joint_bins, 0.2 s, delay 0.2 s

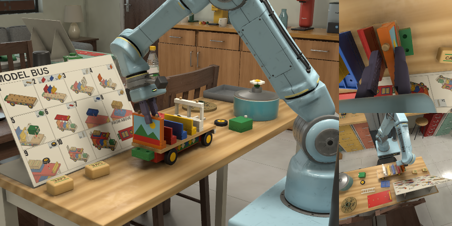R joints -37 29 -26 101 -9 87 -23, 467 149 139, -34 -1 -94, -3 100 0, 21. Torso joints 432. Camera -273 1010 485, 59 -76 -28, -79 -62 0

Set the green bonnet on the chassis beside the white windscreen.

128 123 128 123 120 139 128 74 128
